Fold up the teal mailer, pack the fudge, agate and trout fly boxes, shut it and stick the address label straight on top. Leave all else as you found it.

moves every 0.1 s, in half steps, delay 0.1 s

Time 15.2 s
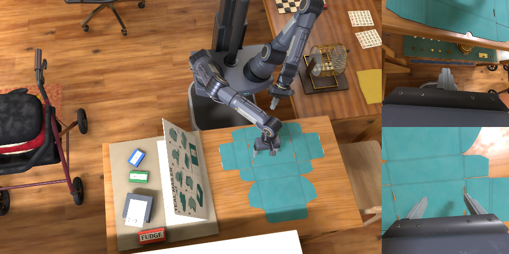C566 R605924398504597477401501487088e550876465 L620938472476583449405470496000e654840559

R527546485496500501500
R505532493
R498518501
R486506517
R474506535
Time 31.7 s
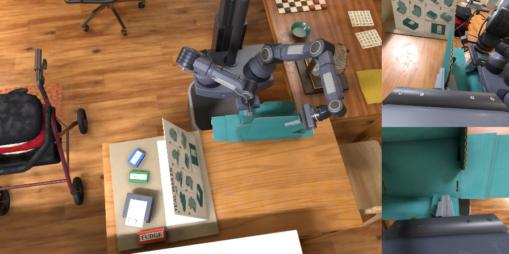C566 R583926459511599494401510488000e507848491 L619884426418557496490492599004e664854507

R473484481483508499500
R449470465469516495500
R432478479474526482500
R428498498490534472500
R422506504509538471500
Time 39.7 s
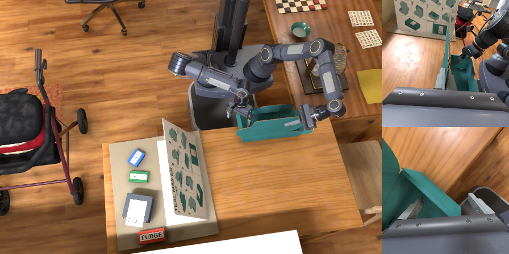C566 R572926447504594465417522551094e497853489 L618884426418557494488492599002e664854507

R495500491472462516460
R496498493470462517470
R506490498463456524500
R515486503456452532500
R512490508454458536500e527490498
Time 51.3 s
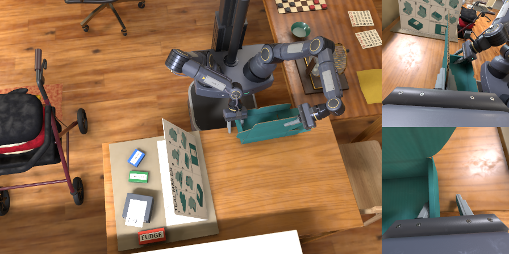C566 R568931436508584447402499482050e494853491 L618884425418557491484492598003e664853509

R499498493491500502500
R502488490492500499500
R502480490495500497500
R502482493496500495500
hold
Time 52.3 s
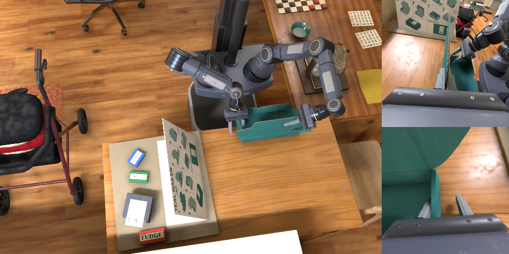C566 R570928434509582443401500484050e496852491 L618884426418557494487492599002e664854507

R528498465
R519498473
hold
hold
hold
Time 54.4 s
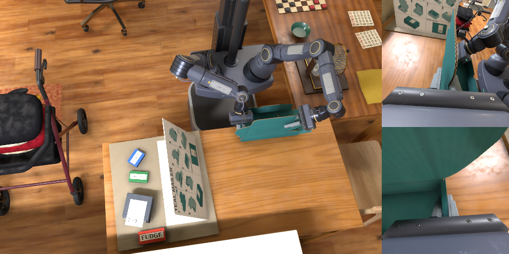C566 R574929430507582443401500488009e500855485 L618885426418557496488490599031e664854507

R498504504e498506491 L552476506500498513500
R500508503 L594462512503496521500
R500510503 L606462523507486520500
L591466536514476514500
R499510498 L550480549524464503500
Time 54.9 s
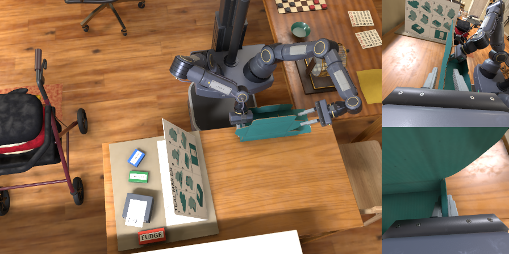C566 R574929430507582443401500488009e499855485 L638877430412546489479483596036e670855513

R500510494 L517498557532454494464
R501510492 L499508561537450487500
R501510489 L501514560537450485500
R498510491 L501526562538452480500
L499540564537456479500
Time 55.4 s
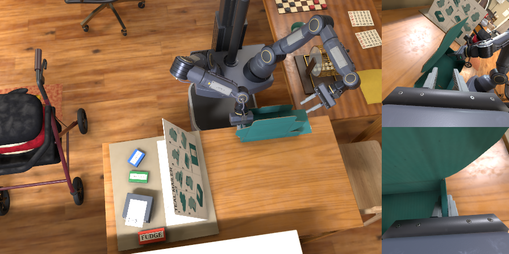C566 R575929429507582443401500488009e500856484 L641880446427561470439460568027e661842539

L498552565539456475500
L499558564540458474500
L499560564540460474500
L499562567540458474500
L498564565540458474500
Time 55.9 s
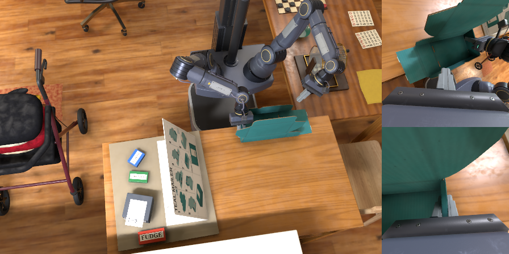C566 R575929429507582443401500488009e500856484 L640895463456586473411461522000e652838556

L496570561539460475500
L490590550532466478500
L483608535521476485500
L479610518509488492500
L480598504
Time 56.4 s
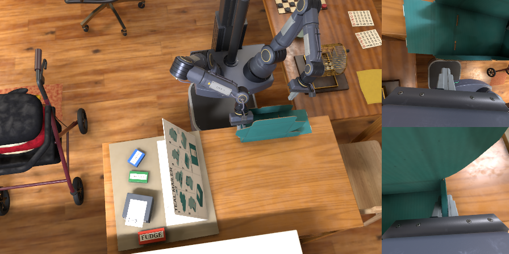C566 R575929429507582443401500488009e500856484 L637920475476596486404475490000e652838557

L493556480
L508518457
L512498443505500496500
L506496440510502494500
L481496435513502491500
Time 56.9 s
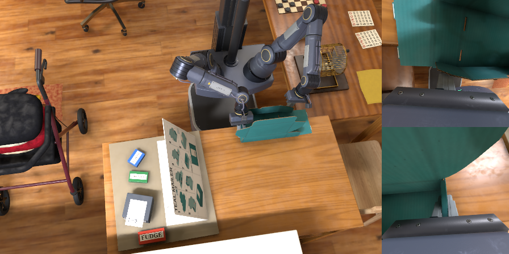C566 R575929428507582443401500489009e500856483 L638927464478597490403477489000e658840542

L459498433516500491500
L437498451516500491500
L427498476515502490500
L423498511513502491500
L428500535515502493500
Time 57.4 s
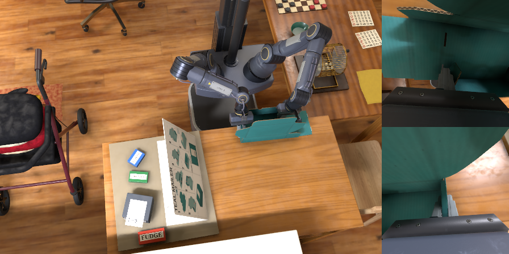C566 R575929428507582443401500489009e500856484 L622927454487599505402487488000e658845520

L455500530509500495500
hold
L500500503
hold
L506500498
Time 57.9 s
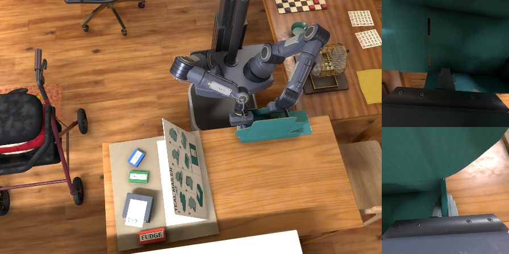C566 R575929428507582443401500488009e500856484 L617927458489599509401490487000e657845519

L537498476494502500500
L571498460486504502500
L580498480482502516500
L575496502482500531500
L580490492479498544500
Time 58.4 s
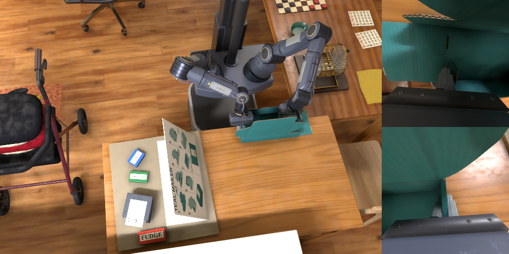C566 R575929428507582443401500488009e500856484 L632927453478598498403478490000e661844527

L588484465477496553500
L589488435477498556500
L580498419478500555500e577566448
L561506409482500552500
L543508408484500545500
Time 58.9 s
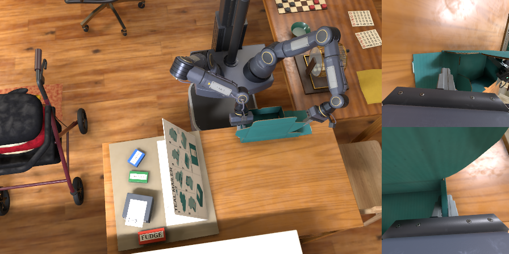C566 R575929428507582443401500488009e500856484 L654925436435574480425434497000e677857521

L508506420489500527500
L480506436
L445504466
L426504497500498497500
L434502540499496483500
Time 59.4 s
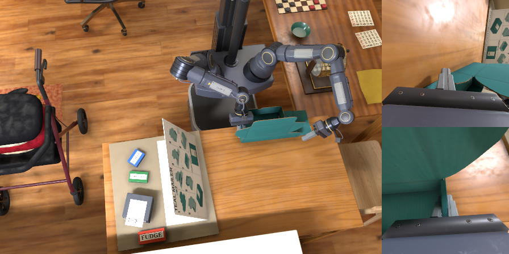C566 R575929428507582443401500488009e500856484 L647927423427564477434425500000e680864511

L453500571496494467500
L451498575494492453500
L437500564494490447500
L426500537494490447500
L423500511494490447500
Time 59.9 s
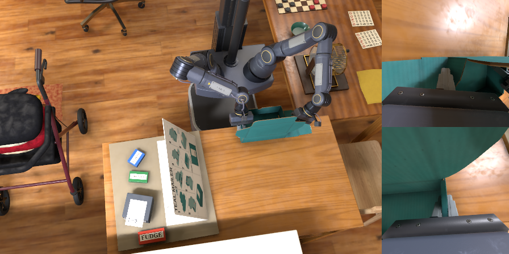C566 R575929428507582443401500488009e500856484 L632928438461587469409458497000e664845528

L428498477494490447500
L437496454494492450500
L462496461496494467500
hold
hold
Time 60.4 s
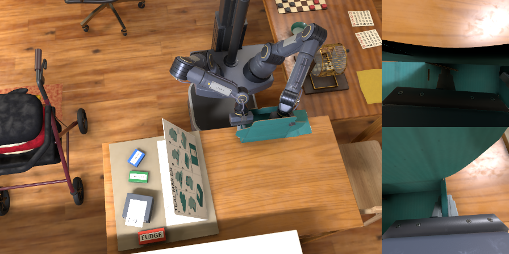C566 R575929428507582443401500488009e500856484 L619927432494593464401490491000e653843519

hold
hold
L502500499
hold
L502500499
L500500500
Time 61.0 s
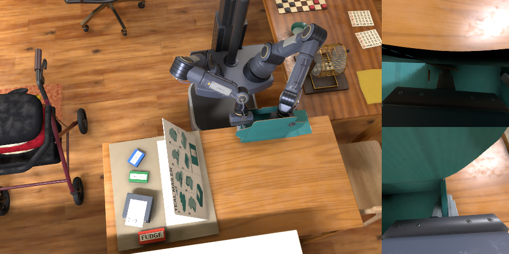C566 R575929428507582443401500488009e500856484 L620927432494593464401490492000e653843519

hold
hold
L537500534499498498500
L576500562501496502500
L587500544510500512500
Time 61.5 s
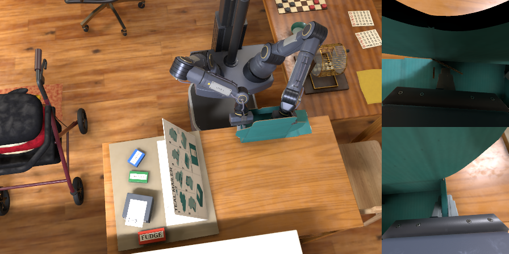C566 R575929428507582443401500488009e500856484 L628928438494593464401490490000e655842527

L580500514519504523500
L579494522522506529500
L587488552520506530500
L589486568517506530500
L588488570516506528500
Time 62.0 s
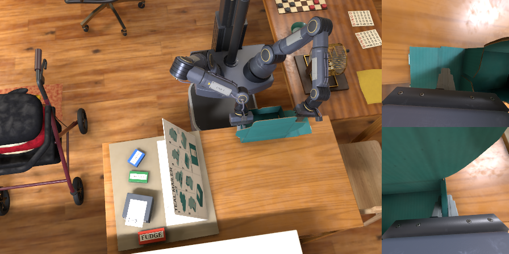C566 R575929428507582443401500488009e500856484 L650926448469593481406467491000e662843533

L588490567519506529500
L588500567518506527500
L571540550514504520500
L545576528508502509500
L513576512
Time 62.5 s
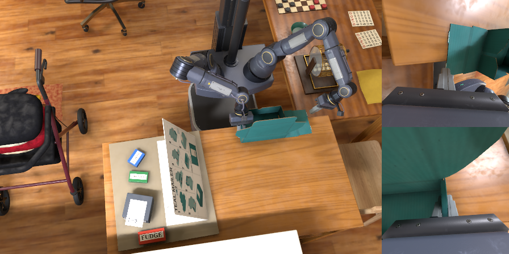C566 R575929428507582443401500488009e500856484 L670933462450587493414450490000e669848530

L484546503
L467512499502500499500
L461476497
L465434496
L468402496498500501500
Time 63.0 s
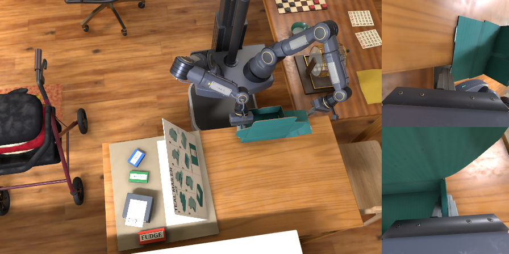C566 R574929428506582443401500488009e500856484 L664933462451587494414451489000e668847531

L449390483493500501500
L433394470487498500500
L415408462484496500500
L404426458483496499500
L394450456482496500500
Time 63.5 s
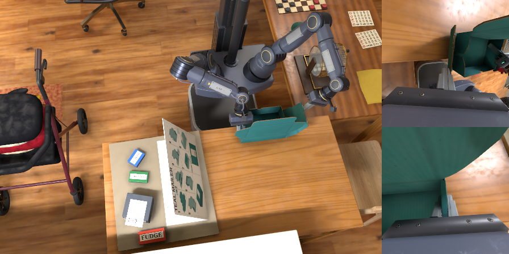C566 R574929428506582443401500488009e500856484 L646908454452586484413450492000e660842539

L393468454479494497520
L423492458479492484500
L455510462477490470540
L477522470476488463500
L485526476475488461540
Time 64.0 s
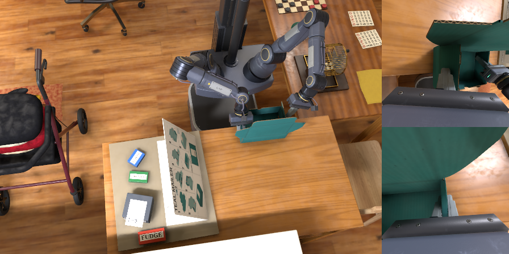C566 R574929428506582443401500489009e500856484 L629907443471589464406467494009e657840540

L488534479475488461540
L489540481476488463527
L493550485477490464500
L499554490481492471500
L508554494489494481500
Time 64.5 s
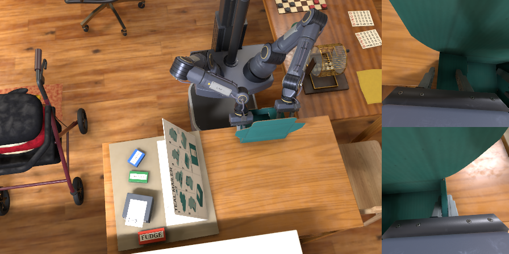C566 R574929428506582443401500489009e500856484 L626918438504583445401497489050e655840536

L513550500496498493500
L515544503
L517540504
L526524506500498494500
L536508506501496492500
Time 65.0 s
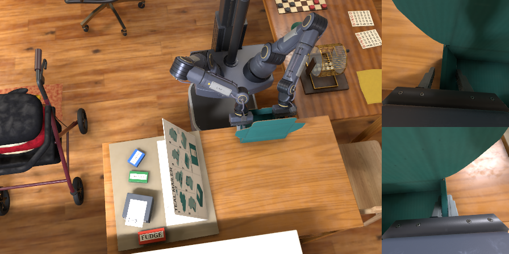C566 R574929428506582443401500489009e500856484 L630928438508582443401501488050e655840532

L538498505
L541498505
L536498506502496496500
L527502504
L517508501
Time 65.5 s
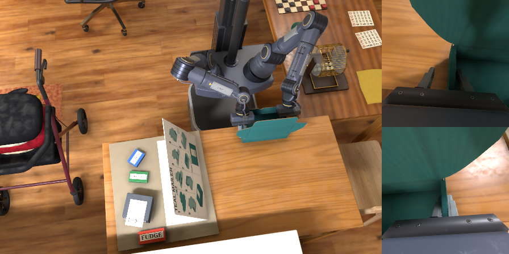C566 R576929428507582443401500488009e501856483 L635928439508582443401502488052e655840535

L514514501
L514522501
L515526503
L517526504
L517528504e506506479
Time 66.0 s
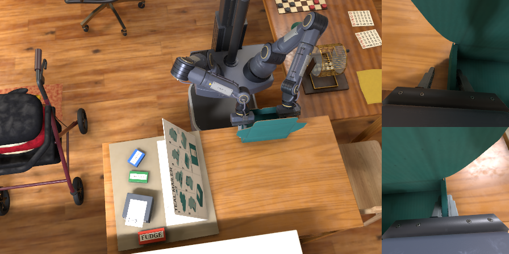C566 R576929428507582443401500488009e501856483 L634929439508582443401501488051e656840534

L517528504
hold
hold
hold
L510512502499496490500
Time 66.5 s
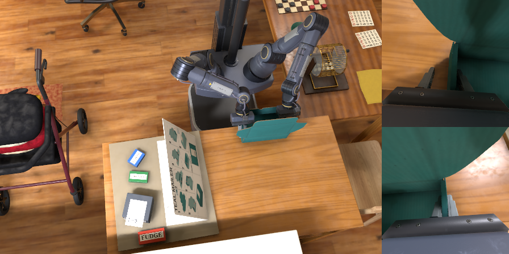C566 R576929428507582443401500488009e501856483 L634930439507583444401500488051e656841533

L506498500
L506490500
L507486499
L510484499
L514484501498498494500
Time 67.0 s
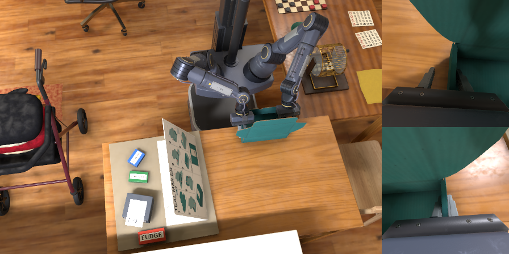C566 R576929428508582443401501488009e500856483 L634928439510583445401503487051e656841534

L518488503
L520492502
L515496503
hold
hold
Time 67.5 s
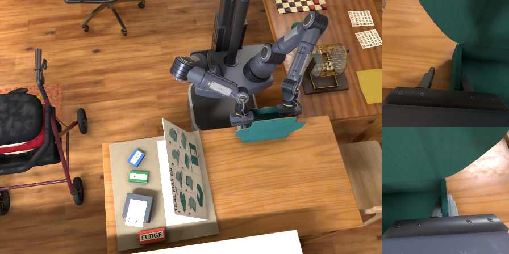C566 R575929428508582443401502488009e500856483 L636927439511582444401504487051e656840535

L510508502
L510518502
L510520502
L511520501502496496500
L513526502
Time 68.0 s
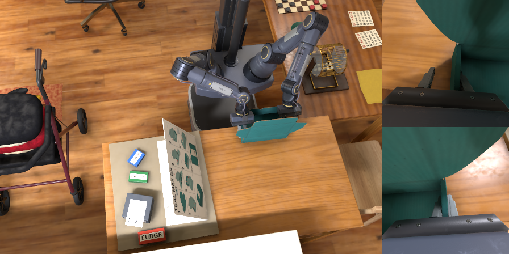C566 R576929428507582443401500488009e501856483 L636929439510582444401504487051e656840534

L513530502500496494500
L513530502
hold
hold
hold
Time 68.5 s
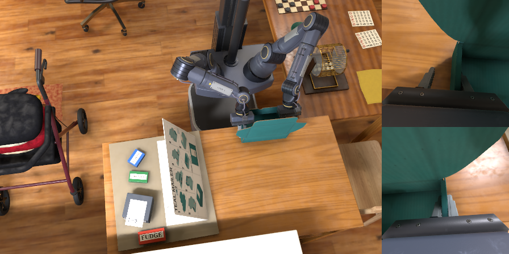C566 R576929428507582443401500488009e501856483 L636930440509583445401502487050e656841533

L518522500498496488500
L524522501497496487500
L526526499496496485500
L526530499
hold
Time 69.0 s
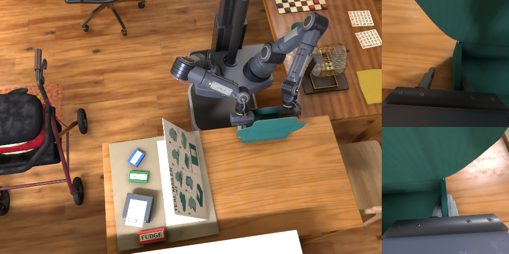C566 R575929428507582443401500488009e501856483 L636930440511583445401506489052e656841533

hold
L516520500497494497500
L508508501497496500500
L506498500496496498500
L503492497
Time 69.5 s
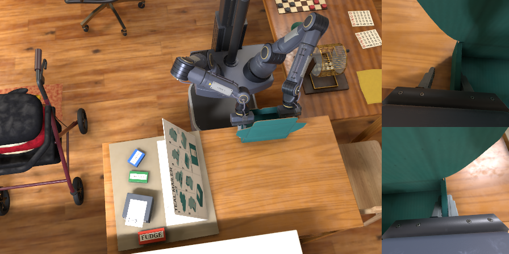C566 R575930428507582443401500488009e501856483 L636930440509584446401503488051e656841533

L503492497
hold
L503496500
hold
hold
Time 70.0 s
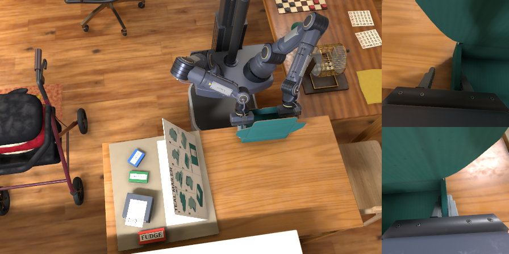C566 R575930428507582443401500488009e500856483 L636929439511583445401505487050e656841534

L503498500
L504506502
L507516502
L510522502499498496500
L515528503
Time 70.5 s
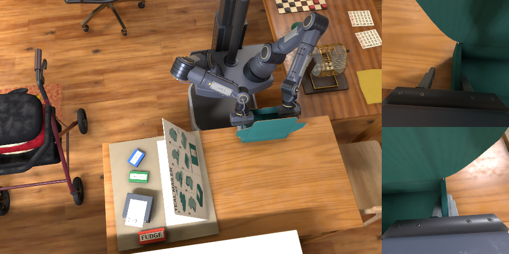C566 R575929428507582443401500488009e501856483 L636930439511582444401505487050e656840533

L517532501500498494500
L518536503
L520536502
hold
hold
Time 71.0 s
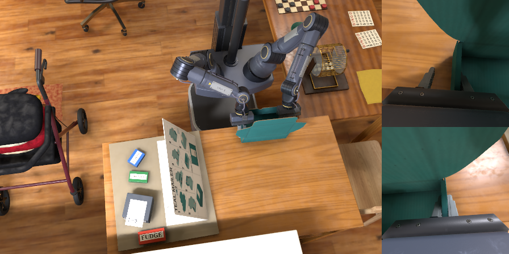C566 R575929428507582443401500489009e501856483 L636931440511583446401505488050e656841532

hold
R496506501501498502517 L510520499494498502500
R498502504 L502508499493500511473
L496496498
L492488496490502498460
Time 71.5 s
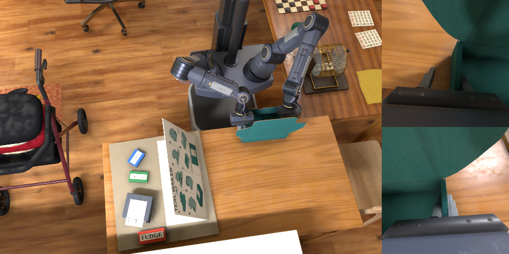C566 R575930429506582443401500489009e501856483 L635931440506584446401499488049e657841534

R493500501500500506500 L479490494492502496460
R487498500499504511500 L476496494495500497472
R487504500498504510500 L485498497
R490514501
R491520502498500504500 L498502501
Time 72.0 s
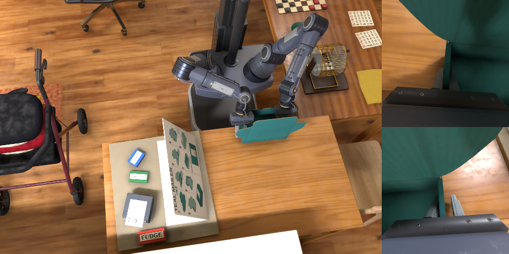C566 R573930428501582443401494491026e502856483 L631930439507582444401500488009e656841532

R490526501500502506500 L500506500
R490530501500502506500
R489534499
R489534499 L500506500500500500500
hold
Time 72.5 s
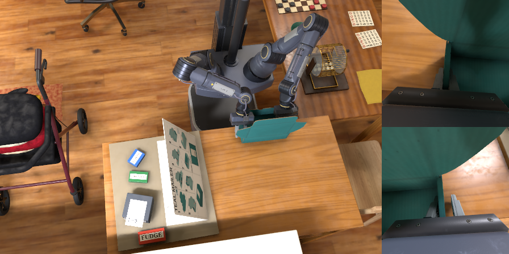C566 R573931429499583445401493491027e503856482 L631930439507582443401500489009e656840532

hold
hold
R489534496
hold
R496518495490500498500
R503504497492498491481
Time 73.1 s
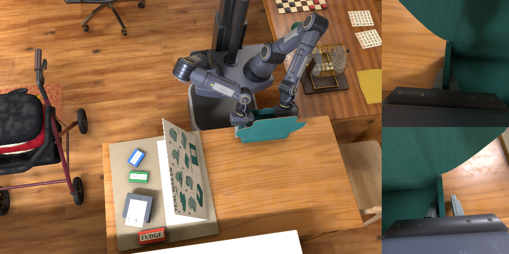C566 R573931429499584446401494491026e502856482 L631930439507582443401500489009e656841532

R512496498491496489500
R513490500491498492500
R510492499493498495500
R503496497e496504495 L499504498
R487496482 L486500483
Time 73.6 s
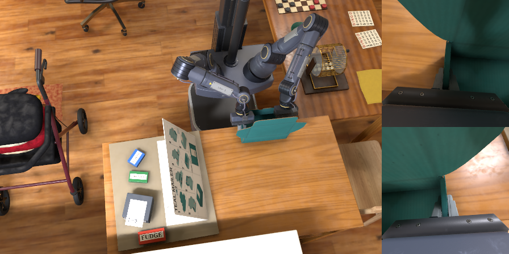C566 R575930429506583444401500489009e501856483 L631930439507583444401500489009e656841532

R470494462 L469496463
R453496438497500500497 L450494441
R441498424497498500500 L438496427498498501500
R446504430 L444504434
R461508451500500500521e481522487 L460508453500498500521
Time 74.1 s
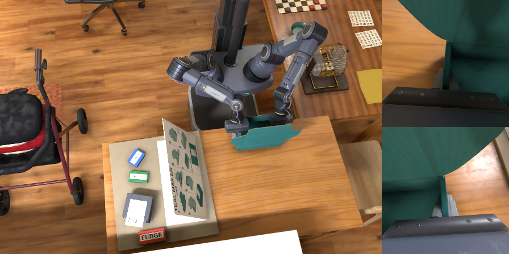C566 R565929414507582444401500487009e494859483 L620929425507582444401500487009e652844515

R481506474 L478506477
hold
L500504500
hold
hold
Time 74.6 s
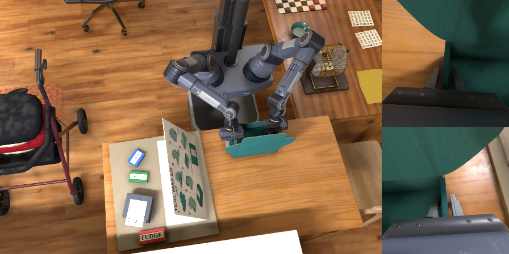C566 R561930409507583444401500487030e493861482 L616930420507583444401500487030e650846511

R500498503 L503498503
R499474511 L501474510
R498442523 L500444521
R494414536 L500414537
R484404540e488466557 L507406549
